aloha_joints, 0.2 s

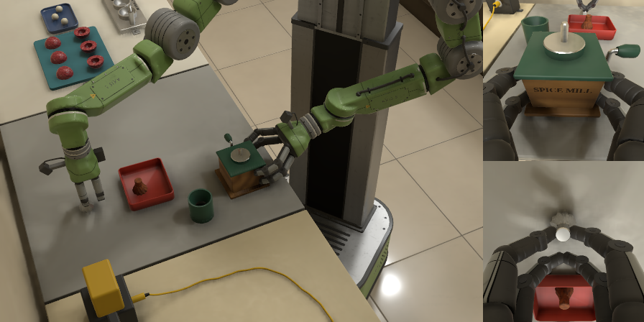R joints 14 28 25 35 146 107 -99, 607 -326 855, 0 0 -100, -62 -78 0, 11, tips 18 -14 146, 18 14 146, -18 4 145, -18 -6 145. L joints -54 -39 8 103 95 20 -9, 342 -36 863, 76 -55 -34, -59 -81 -1, 77, tips 18 46 146, 18 -47 146, -18 -47 146, -18 46 146. Torso joints 784. Base. Camera 1300 529 2002, -60 -37 -71, -50 87 -4
[-0.939, -0.688, 0.147, 1.798, 1.656, 0.343, -0.163, 0.61, 0.018, 0.046, 0.146, 0.018, -0.047, 0.146, -0.018, -0.047, 0.146, -0.018, 0.046, 0.146, 0.238, 0.494, 0.436, 0.615, 2.543, 1.873, -1.736, 0.09, 0.018, -0.014, 0.146, 0.018, 0.014, 0.146, -0.018, 0.004, 0.145, -0.018, -0.006, 0.145, 0.784, 0.000, 0.000, 0.000]

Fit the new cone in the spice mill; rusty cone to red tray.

[-0.938, -0.690, 0.148, 1.800, 1.661, 0.342, -0.163, 0.49, 0.018, 0.008, 0.138, 0.019, 0.010, 0.126, -0.017, 0.009, 0.125, -0.017, -0.010, 0.127, 0.237, 0.474, 0.469, 0.629, 2.525, 1.910, -1.752, 0.00, 0.018, 0.005, 0.136, 0.018, -0.015, 0.131, -0.018, -0.021, 0.129, -0.018, 0.020, 0.130, 0.784, 0.000, 0.000, 0.000]
